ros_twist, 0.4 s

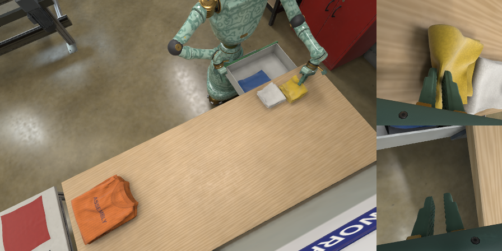R 342 -265 857, 45 7 -89, 89 0 45, 16. L 620 177 863, 26 -42 -87, 0 -90 44, 10. Base. Camera 1049 -750 2189, -36 8 -93, 43 90 -9

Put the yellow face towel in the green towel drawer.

right_twist: {linear: {x: 0.000, y: 0.000, z: 0.000}, angular: {x: 0.00, y: 0.00, z: 0.00}}
right_gripper: {position: 0.016}
left_twist: {linear: {x: -0.003, y: -0.040, z: 0.102}, angular: {x: 0.35, y: 0.08, z: -0.03}}
left_gripper: {position: 0.007}
cmd_vel: {linear: {x: 0.000, y: 0.000}, angular: {z: 0.000}}
